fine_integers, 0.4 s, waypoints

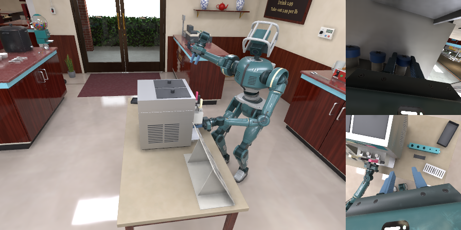R 400 -310 496, 42 -4 -91, -8 -100 0, 45. L 607 -51 120, 86 -50 -10, 50 87 0, 34. Base. Camera 1509 797 944, -55 -66 -52, -78 62 3
40034,-31043,49554,30429,-1260,6720,4500,60703,-5072,11992,4336,16275,-3945,3403,0,0,0

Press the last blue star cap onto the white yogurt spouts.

40039,-31048,49549,30430,-1262,6719,4500,60812,-5049,13019,4337,16276,-3943,13,14,-9,0
